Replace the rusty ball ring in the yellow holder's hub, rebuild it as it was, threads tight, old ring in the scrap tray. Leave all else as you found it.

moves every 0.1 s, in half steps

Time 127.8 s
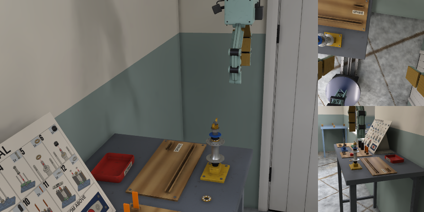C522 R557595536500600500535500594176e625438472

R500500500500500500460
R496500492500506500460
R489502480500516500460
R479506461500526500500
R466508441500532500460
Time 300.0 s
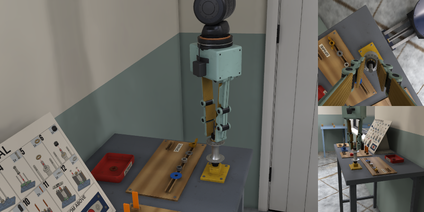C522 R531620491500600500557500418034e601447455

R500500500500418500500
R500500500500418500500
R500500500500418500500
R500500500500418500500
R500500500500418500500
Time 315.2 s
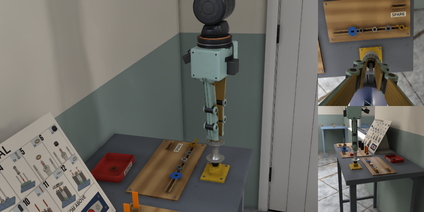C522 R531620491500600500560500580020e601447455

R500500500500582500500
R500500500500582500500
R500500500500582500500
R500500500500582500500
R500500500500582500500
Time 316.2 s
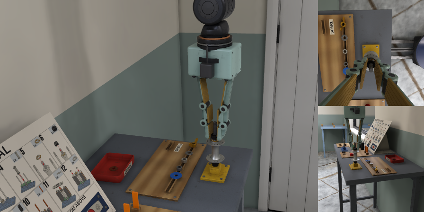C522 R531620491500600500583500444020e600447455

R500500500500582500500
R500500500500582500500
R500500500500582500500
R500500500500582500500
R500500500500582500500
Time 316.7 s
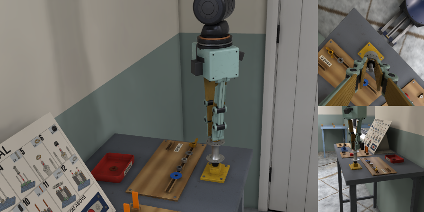C522 R531620491500600500522500403020e600447455

R500500500500582500500
R500500500500578500500
R500500500500550500500
R500500500500520500500
hold
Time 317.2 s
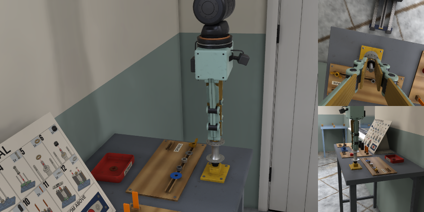C522 R531620491500600500470500405020e600447455

hold
R500500500500500500513
hold
hold
hold
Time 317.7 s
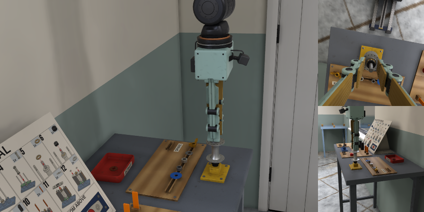C522 R531620491500600500469500405034e600447455

R500500500500496500500
R500500500500468500500
R500500500500438500500
R500500500500422500500
R500500500500418500500
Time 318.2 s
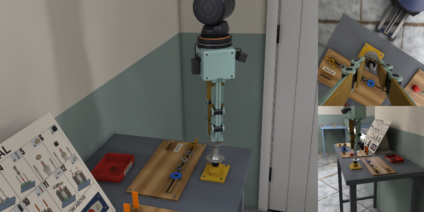C522 R531620491500600500514500401034e600447455

R500500500500418500500
R500500500500418500500
R500500500500418500500
R500500500500418500500
R500500500500418500500
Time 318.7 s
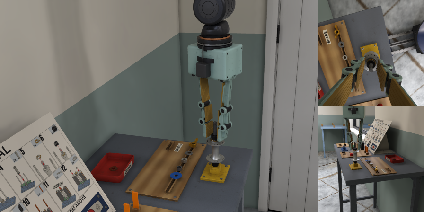C522 R531620491500600500578500438034e600447455

R500500500500418500500
R500500500500418500500
R500500500500420500500
R500500500500418500500
R500500500500418500500
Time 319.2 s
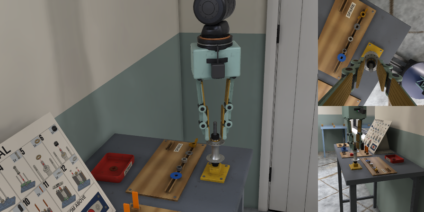C522 R531620491500600500600500509034e601447455

R500500500500418500500
R500500500500420500500
R500500500500420500500
R500500500500418500500
R500500500500418500500
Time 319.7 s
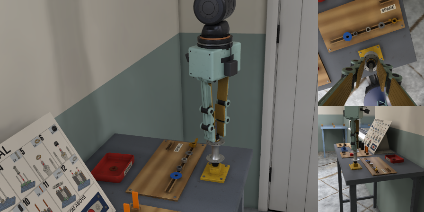C522 R531620491500600500567500574034e601447455

R500500500500418500500
R500500500500418500500
R500500500500418500500
R500500500500418500500
R500500500500418500500
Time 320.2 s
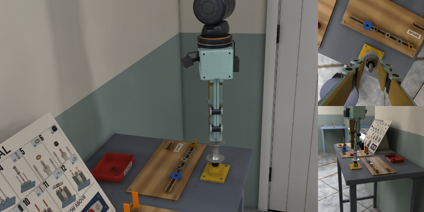C522 R531620491500600500505500600034e601447455

R500500500502418500500
R500500500502418500500
R500500500500418500500
R500500500500420500500
R500500500500418500500
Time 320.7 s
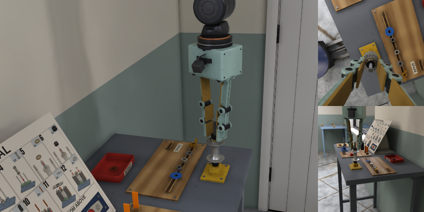C522 R531620491500600500435500576034e601447455

R500500500500418500500
R500500500500418500500
R500500500500418500500
R500500500500418500500
R500500500500418500500
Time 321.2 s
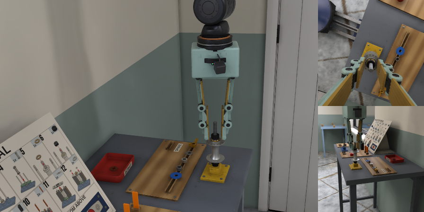C522 R531620491500600500400500503034e601447455

R500502500500420500500
R500500500500420500500
R500500500500436500500
R500500500500468500500
hold
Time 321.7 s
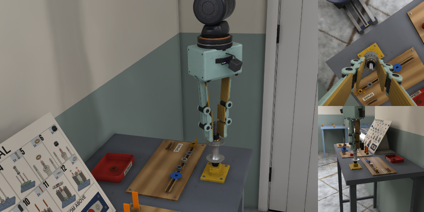C522 R531620491500600500411500454034e600447455

hold
R500500500500502500478
hold
R500500500500500500500
hold
hold
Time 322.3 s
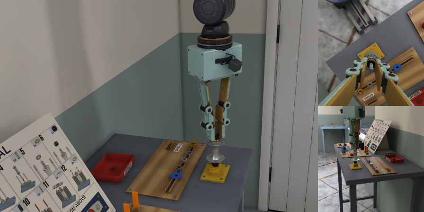C522 R531620491500600500411500454021e600447455

hold
R500500500500518500500
R500500500500550500500
R500500500500574500500
R500500500500582500500
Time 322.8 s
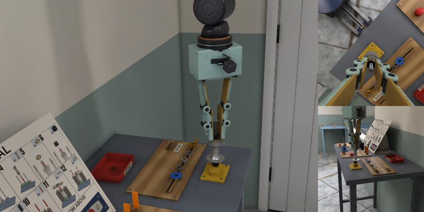C522 R531620491500600500401500483020e600447455

R500500500500582500500
R500500500500582500500
R500500500500582500500
R500500500500580500500
R500500500500582500500
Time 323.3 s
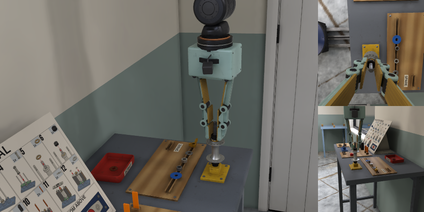C522 R531620491500600500417500555020e600447455

R500500500500582500500
R500500500500582500500
R500500500500582500500
R500500500500582500500
R500500500500582500500
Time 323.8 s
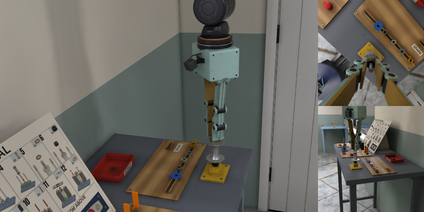C522 R531620491500600500478500598020e600447455

R500500500500580500500
R500500500500580500500
R500500500500582500500
R500500500500582500500
R500500500500582500500
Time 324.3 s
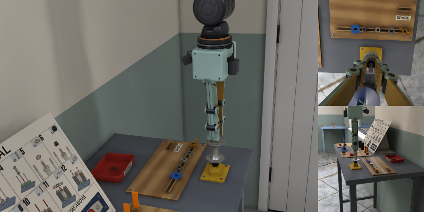C522 R531620491500600500550500586020e600447455

R500500500500582500500
R500500500500582500500
R500500500500582500500
R500500500500582500500
R500500500500582500500
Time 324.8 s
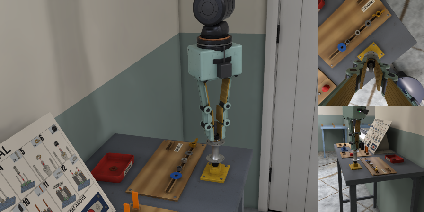C522 R531620491500600500596500528020e600447455

R500500500500582500500
R500500500500582500500
R500500500500582500500
R500500500500582500500
R500500500500582500500
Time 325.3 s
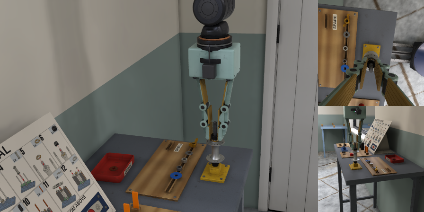C522 R531620491500600500589500455020e600447455

R500500500500582500500
R500500500500580500500
R500500500500582500500
R500500500500582500500
R500500500500582500500
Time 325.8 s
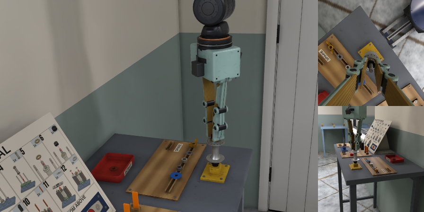C522 R531620491500600500534500406020e600447455

R500500500500582500500
R500500500500580500500
R500500500500574500500
R500500500500546500500
hold
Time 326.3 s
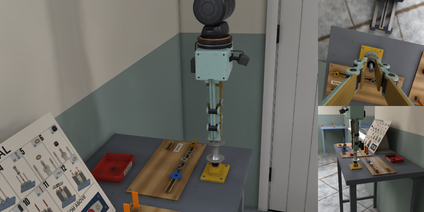C522 R531620491500600500470500405020e600447455

hold
R500500500500498500513
hold
R500500500500500500500
hold
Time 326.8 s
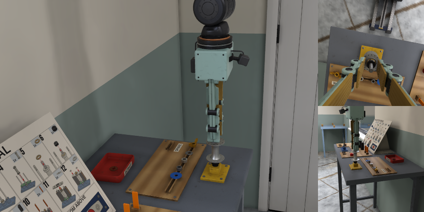C522 R531620491500600500470500405034e600447455

hold
R500500500500478500500
R500500500500446500500
R500500500500424500500
R500500500500418500500
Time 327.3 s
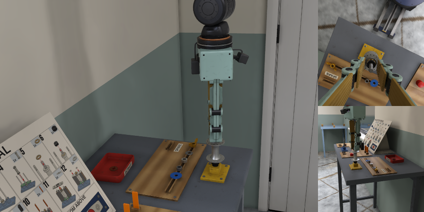C522 R531620491500600500502500400034e600447455

R500500500500418500500
R500500500500418500500
R500500500500420500500
R500500500500420500500
R500500500500418500500
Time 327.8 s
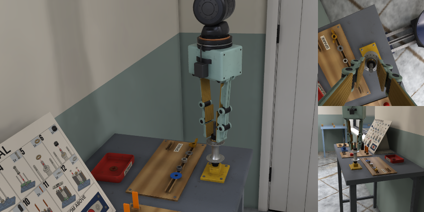C522 R531620491500600500564500423034e600447455

R500500500500418500500
R500500500500418500500
R500500500500418500500
R500500500500418500500
R500500500500418500500
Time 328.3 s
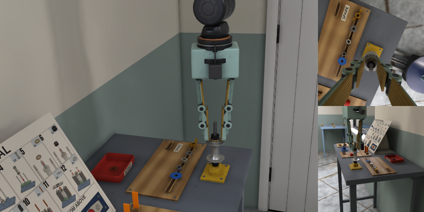C522 R531620491500600500600500496034e600447455

R500500500500418500500
R500500500500418500500
R500500500500420500500
R500500500500420500500
R500500500500418500500
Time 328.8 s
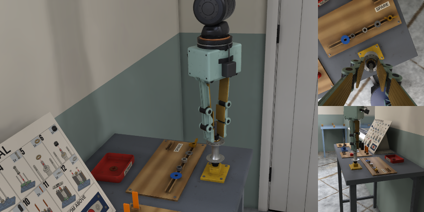C522 R531620491500600500576500566034e600447455

R500500500500418500500
R500500500500418500500
R500500500500418500500
R500500500500418500500
R500500500500420500500
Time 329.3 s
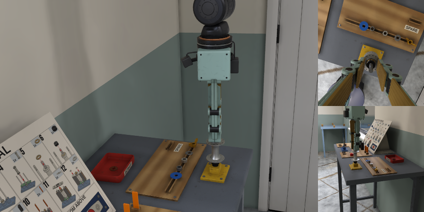C522 R531620491500600500509500600034e600447455

R500500500500420500500
R500500500500418500500
R500500500500438500500
R500500500500472500500
hold
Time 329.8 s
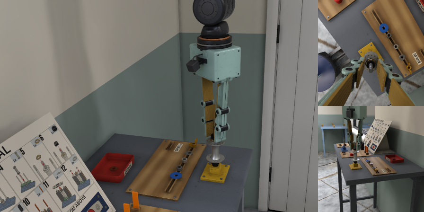C522 R531620491500600500454500589034e600447455

R500500500500500500478
hold
hold
hold
hold
hold
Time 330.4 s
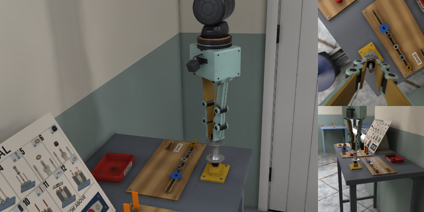C522 R531620491500600500454500589020e600447455

hold
R500500500500522500500
R500500500500556500500
R500500500500578500500
R500500500500582500500
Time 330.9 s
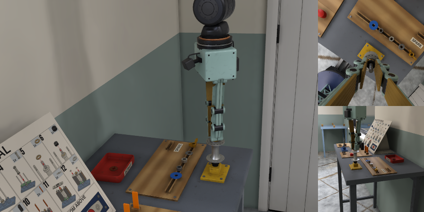C522 R531620491500600500494500600020e600447455

R500500500500582500500
R500500500500584500500
R500500500500584500500
R500500500500584500500
R500500500500584500500
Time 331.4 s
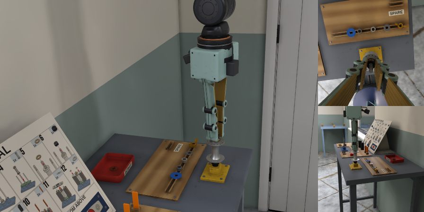C522 R531620491500600500565500576020e600447455

R500500500500584500500
R500500500500582500500
R500500500500582500500
R500500500500584500500
R500500500500584500500
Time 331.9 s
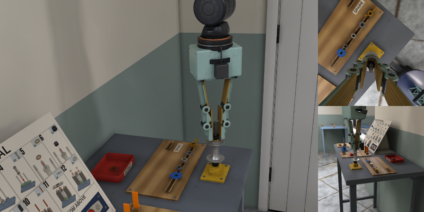C522 R531620491500600500600500509020e600447455

R500500500500584500500
R500500500500584500500
R500500500500584500500
R500500500500584500500
R500500500500584500500
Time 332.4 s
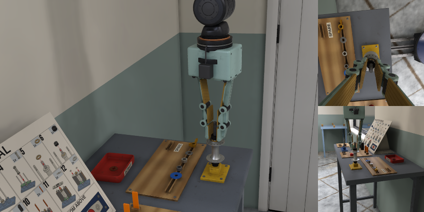C522 R531620491500600500583500445021e600447455

R500500500500562500500
R500500500500528500500
hold
hold
R500500500500502500512
hold
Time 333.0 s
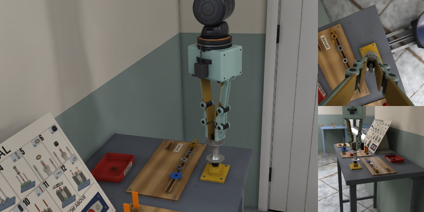C522 R531620491500600500565500424022e600447455

hold
hold
hold
hold
R500484500
R500464500500498500511
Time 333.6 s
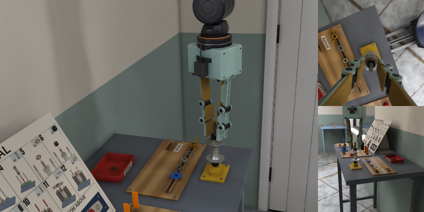C522 R531618491500600500565500424034e601447455

R500436500500494500500
R494424498500488500500
R470434493500482500500
R442460488500480500500
R417504485498478498500
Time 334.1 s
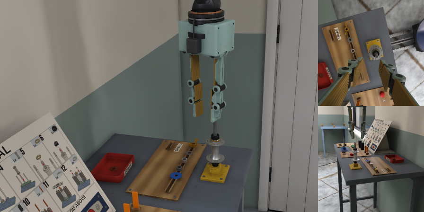C522 R523604490500600500574501433045e605441450

R409540483498478498500
R413572483500478500500
R429588485500478502500
R448600490500478504500
R462608493500478504500
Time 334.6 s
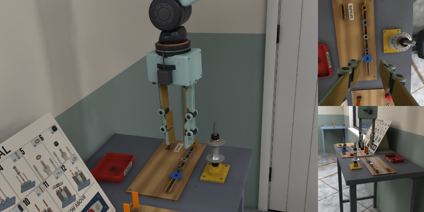C522 R505624486502600500586498450045e586458452

R478602495500478504500
R488588496500480506500
R494564500500482506500
R498542500500484504500
R500520498
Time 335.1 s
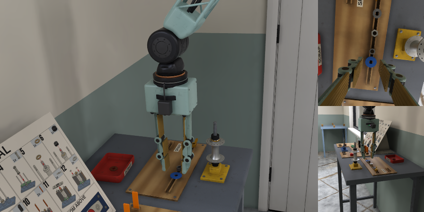C522 R502641486501600499593499464045e576470455

hold
hold
hold
R500514500
R500526500
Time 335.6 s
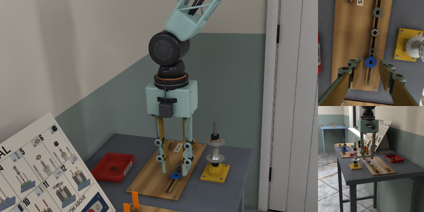C522 R503642485500600500594500465045e576471455

R500528500
R500518500
hold
hold
hold
R500500500502500500480
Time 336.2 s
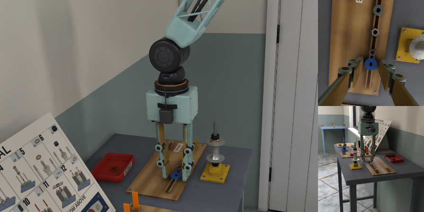C522 R503646485500600500593500465045e574473456

hold
R500500500
hold
hold
hold
hold
R500500500500500500490
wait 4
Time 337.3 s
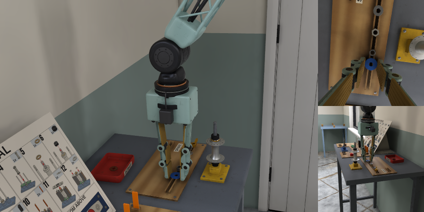C522 R503647485500600500593500464032e574473456

R500484500
R500464500500498500500
R504432500498488500500
R508410502498478500500
R516396503500468498500
